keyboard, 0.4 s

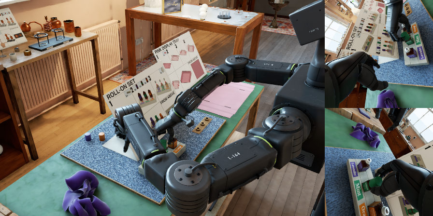R 6 708 899, 1 100 1, -100 1 -7, 28, tips 12 18 105, 20 58 105, 5 59 105, -8 34 49, -18 34 44. L -123 627 788, -22 98 -1, 4 0 -100, 27, tips 12 -12 104, 12 -67 105, 5 -37 62, -8 -34 55, -18 -33 50. Base. Camera 1678, 0 52 85, 100 0 0

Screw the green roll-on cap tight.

R> q40 z11 thumb 0 -1 0 index 0 2 0 middle 0 2 0 ring 0 0 4 little 0 -1 3 L> x1
